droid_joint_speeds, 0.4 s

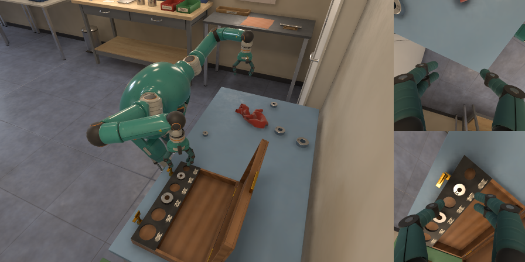R joints 128 125 -78 124 113 -100 -8, 347 -424 136, 1 1 -100, 79 62 1, 56, tips 0 -37 145, 12 36 147, -12 36 146. L joints 129 115 -74 119 -66 103 -120, 384 395 160, 0 0 -100, -92 -40 0, 79, tips 0 49 145, 12 -48 147, -12 -48 147. Torso joints 322. Base. Camera 689 -1009 931, -30 68 -67, 91 41 0

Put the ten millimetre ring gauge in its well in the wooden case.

[0.01, 0.00, 0.02, 0.00, 0.01, -0.01, 0.00, 0.53, 0.000, 0.000, 0.000, 0.000, 0.000, 0.000, 0.000, 0.000, 0.000, 0.00, 0.00, 0.00, 0.00, 0.00, 0.00, 0.00, 0.37, 0.000, 0.000, 0.000, 0.000, 0.000, 0.000, 0.000, 0.000, 0.000, 0.001, 0.000, -0.001, -0.002]
